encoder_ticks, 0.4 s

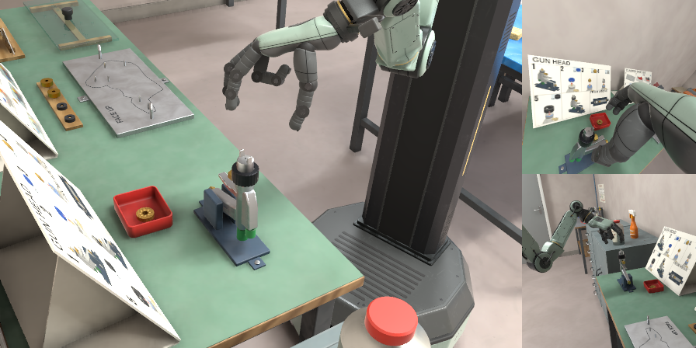R joints -15 19 115 -44 -102 64, 650 9 267, 34 -3 -94, 40 -90 17, 85, tips 19 4 149, 31 108 150, 8 108 150, -13 48 80. Torso joints 684. Base. Camera 1302 503 747, -64 -48 -60, -63 77 5
1874,2266,3355,1551,893,2771,85,19,4,149,31,108,150,8,108,150,-13,48,80,684,0,0,2048

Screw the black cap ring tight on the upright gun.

1853,2121,3505,1534,1064,2825,85,19,4,149,31,108,150,8,109,150,-13,48,80,684,0,0,2048
